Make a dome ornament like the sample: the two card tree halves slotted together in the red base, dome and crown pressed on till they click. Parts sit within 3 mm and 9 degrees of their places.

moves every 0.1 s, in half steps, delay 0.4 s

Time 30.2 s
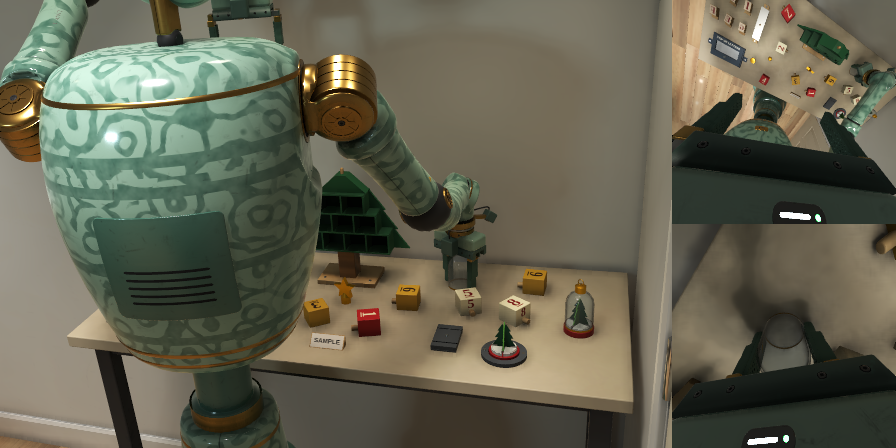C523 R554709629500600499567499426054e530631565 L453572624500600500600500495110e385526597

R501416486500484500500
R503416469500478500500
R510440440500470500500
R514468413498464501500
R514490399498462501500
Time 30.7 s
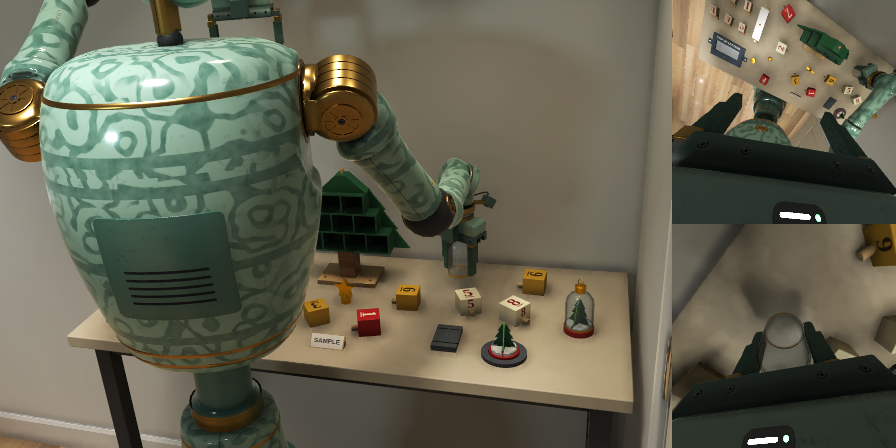C523 R554698629500600500571500430054e531633561 L453572624500600500600500495110e385526597

R513498395498462501500
R515500394497464499500
R515500394497464499500
R516502396498464501500
R514502397498464501500
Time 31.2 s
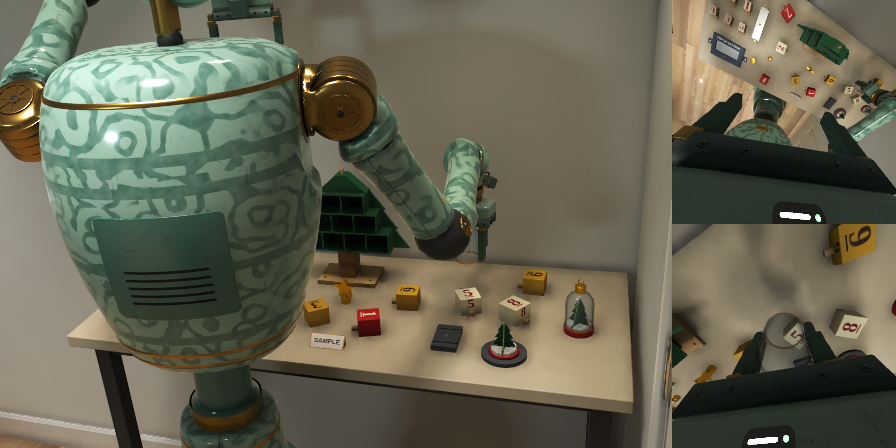C523 R556685612500600501588500452054e536637543 L453572623500600500600500495110e385526597

R516500396498464501500e498482403
R514500397500464500500
R514502404500468500500
R513502415499470498500
R510504435497474499500
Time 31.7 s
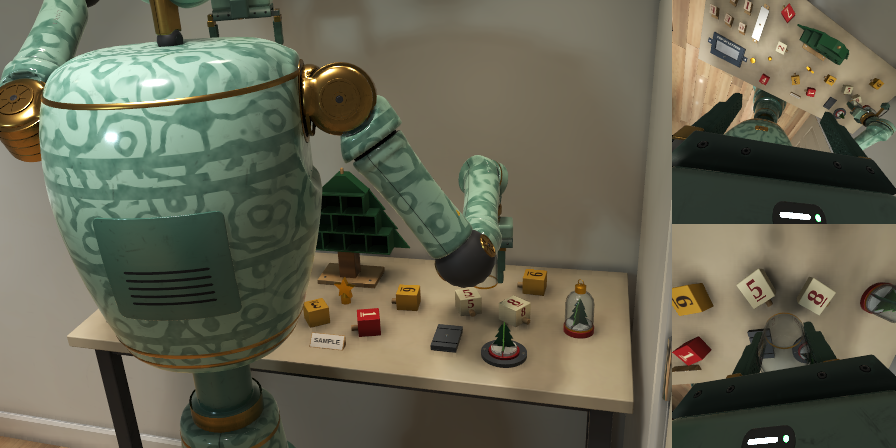C523 R561685584500600500599500484054e541634515 L453572623500600500600500495110e385526597

R506506453498480501500e484492466
R502510474500486500500e484500484
R500510488500490500500
R501508497500494500500
hold
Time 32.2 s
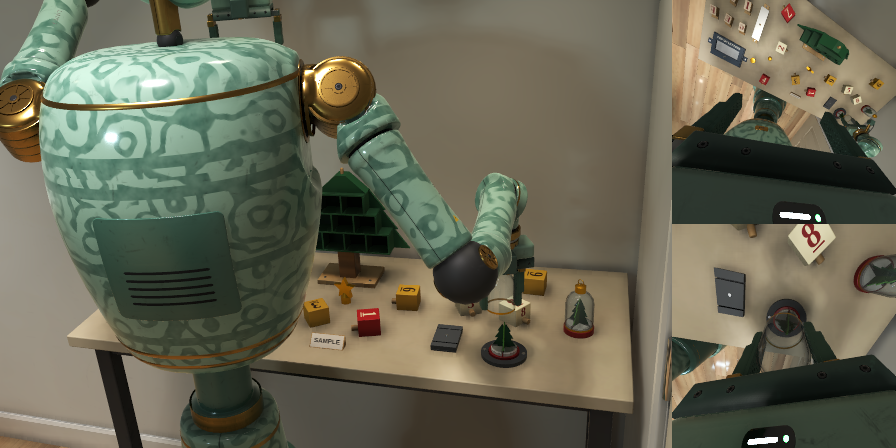C523 R564685561500600500599500513054e538628494 L453572623500600500600500495110e385526597

hold
hold
R499512503498500501500
R500528504
R502544504
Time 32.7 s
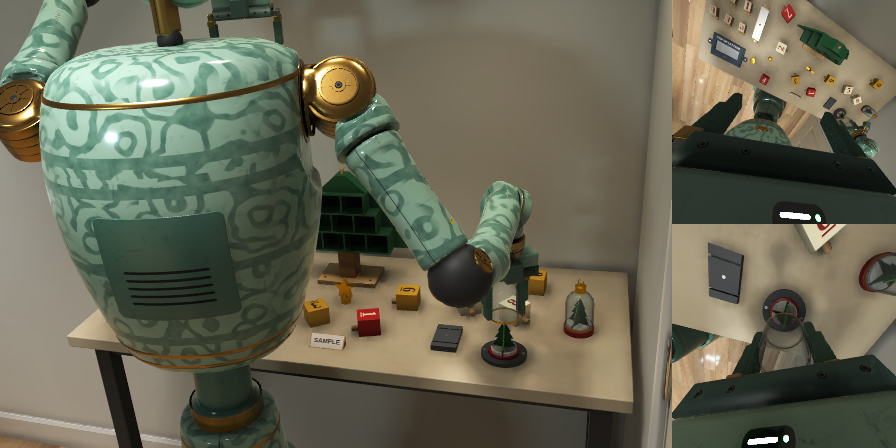C523 R565687557500600500598500521054e535628492 L453572623500600500600500495110e385526597

R500554500
R499552498
R499544498
R500530500
R500520500
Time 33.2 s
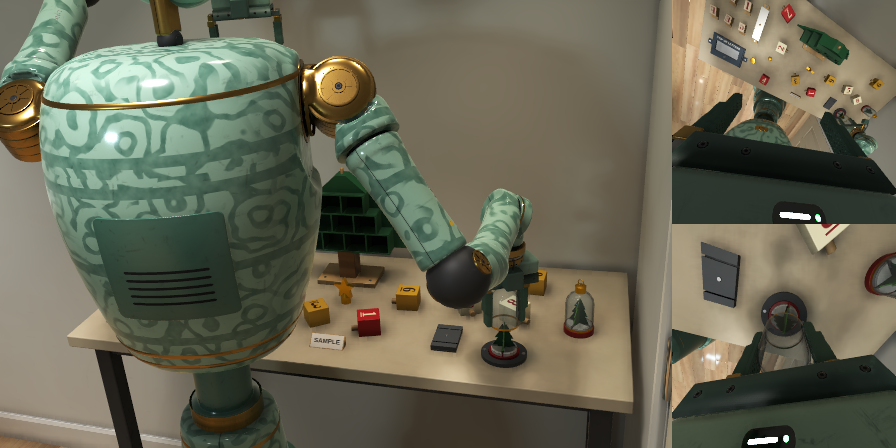C523 R565693558499600499598501521054e535630494 L453572623500600500600500495110e385526597

R500516500
R500516500
R500518500
R500518500
R500526500e490510510
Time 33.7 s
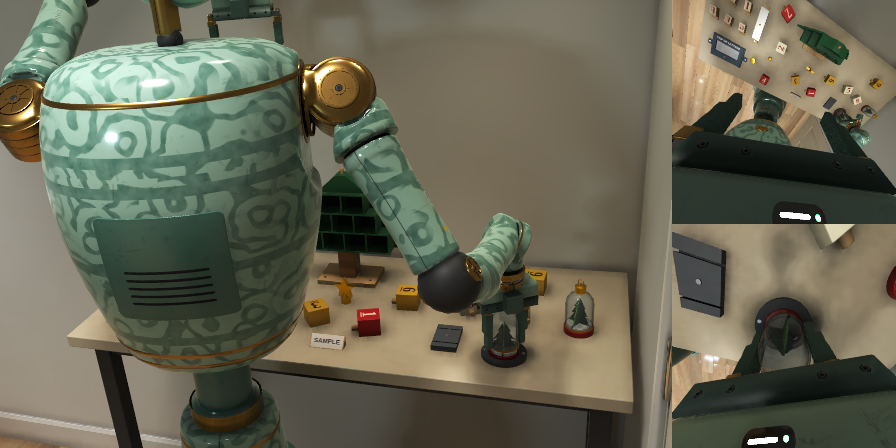C523 R565703557499600499598501521054e532633496 L453572623500600500600500495110e385526597

R500530500
R502528499
R502524499
R501514497
R501504497
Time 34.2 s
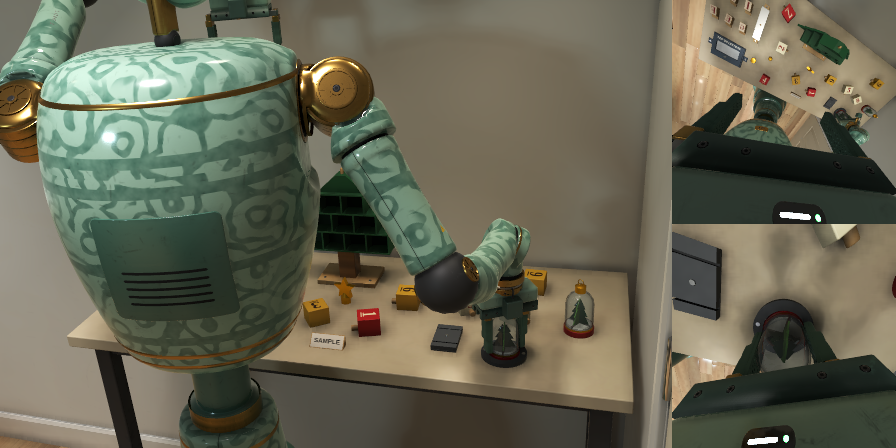C523 R565706557500600499598500522054e531634497 L452572623500600500600500495110e385526597

R499498498
R500492500
R500492500
hold
hold
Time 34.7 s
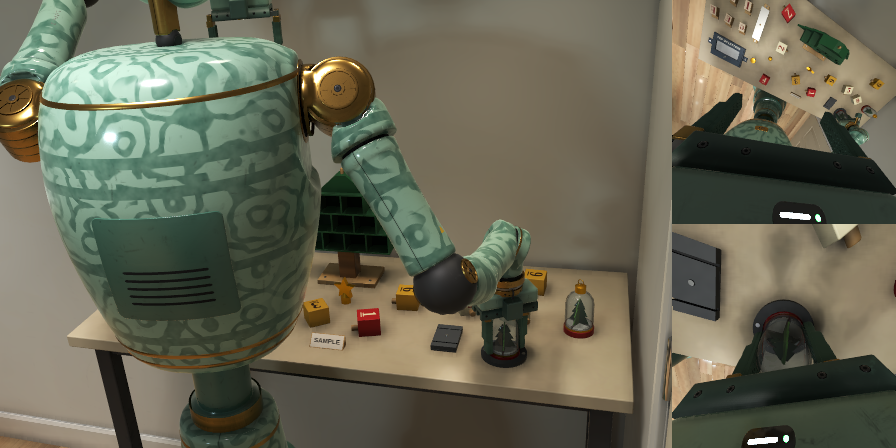C523 R565706557500600499598501522054e531634497 L452572623500600500600500495110e385526597

hold
R500502500
R500506500500500500516
hold
hold
hold
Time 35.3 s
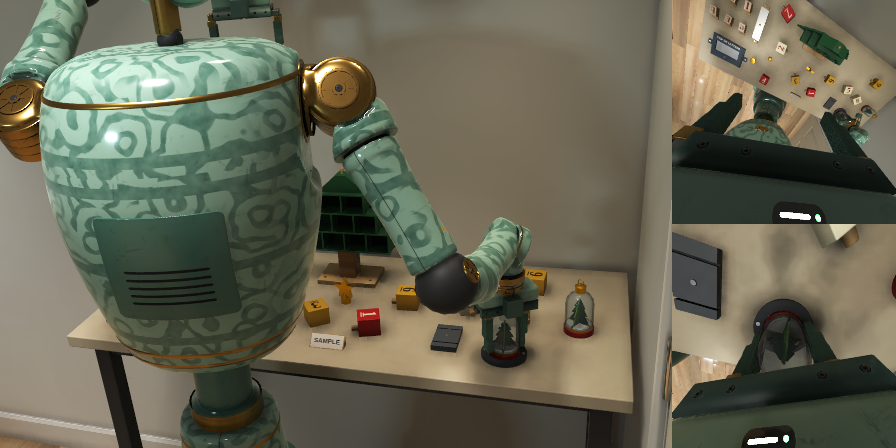C523 R565705557499600499598501521054e531634497 L453572623500600500600500495110e385526597

R499496498
R499482498
R499462498
R499438498
R497418499e518480483
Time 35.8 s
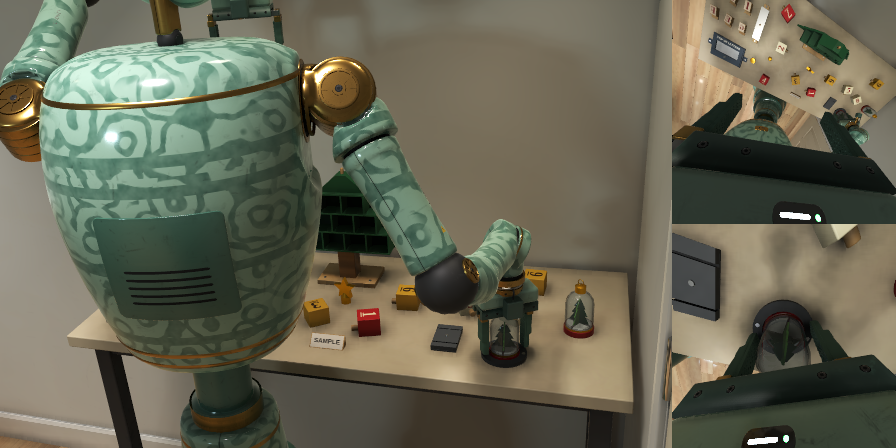C523 R565706558499600499598501521070e531634497 L453572623500600500600500495110e385526597

R490408503500496500500e524478485
R476414511498488501495e530474488
R445444525498470501500e526484502
R417478540500454500496e513500516
R401496549500446500500e506512528
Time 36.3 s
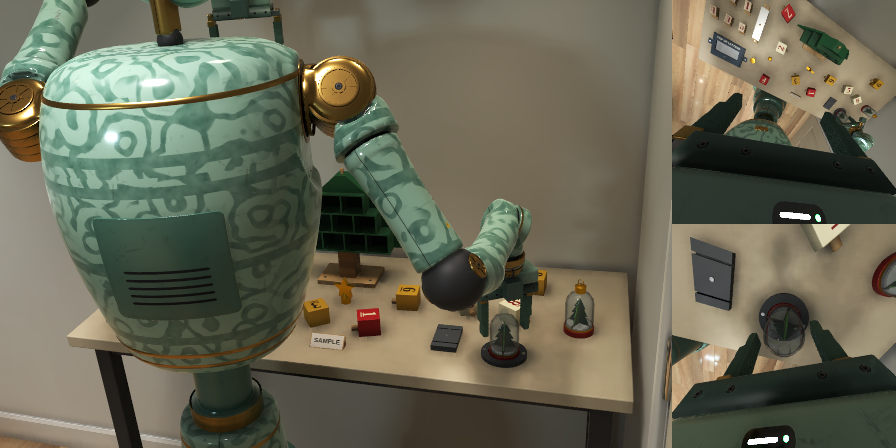C523 R565693557500600499598501521070e534631493 L453572623500600500600500495110e385526597

R400498550500446500496e508516539
R400500550501446502500e507520546
R400500550501444502496e503524555
R400498550501444502500e498526563
R398498551501446502496e490528569
